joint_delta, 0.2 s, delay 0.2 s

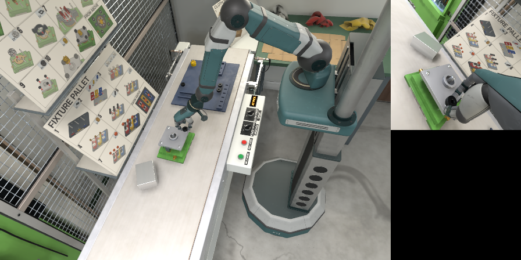R joints -18 49 116 -22 0, 552 180 105, 0 0 -100, 95 32 0, 11, tips 17 29 124, 16 64 125, 7 45 63. Torso joints 866. Base. Camera 159 843 1077, 28 -54 -79, -94 -31 -12

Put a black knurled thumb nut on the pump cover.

R501508496495501489t501512497i501489497m500500500 B500500500
